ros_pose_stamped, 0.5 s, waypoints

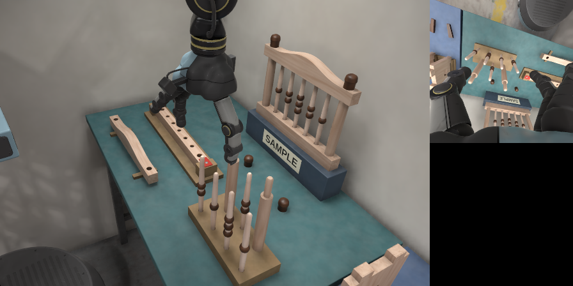R 481 -452 359, -1 2 -100, -11 99 2, 127, tips 0 -77 176, 30 125 157, 0 73 178, -30 125 157. Base. Camera 145 -923 758, 49 64 -59, 81 -59 4
pose: {position: {x: 0.4806, y: -0.4516, z: 0.3587}, orientation: {x: 0.058, y: -0.998, z: -0.008, w: 0.003}}
gripper: {position: 0.1271}
thumb: {thumb_x: 0.0000, thumb_y: -0.0772, thumb_z: 0.1760}
index: {index_x: 0.0303, index_y: 0.1249, index_z: 0.1566}
middle: {middle_x: 0.0000, middle_y: 0.0732, middle_z: 0.1780}
ring: {ring_x: -0.0303, ring_y: 0.1249, ring_z: 0.1566}
base: {forward: 0.0000, left: 0.0000, turn_left: 0.000}

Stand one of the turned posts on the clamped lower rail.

pose: {position: {x: 0.5759, y: -0.4187, z: 0.3316}, orientation: {x: 0.224, y: -0.974, z: -0.036, w: 0.010}}
gripper: {position: 0.0953}
thumb: {thumb_x: 0.0000, thumb_y: -0.0639, thumb_z: 0.1753}
index: {index_x: 0.0303, index_y: 0.1248, index_z: 0.1567}
middle: {middle_x: 0.0000, middle_y: 0.0527, middle_z: 0.1780}
ring: {ring_x: -0.0303, ring_y: 0.1248, ring_z: 0.1567}
base: {forward: -0.0001, left: 0.0000, turn_left: 0.000}
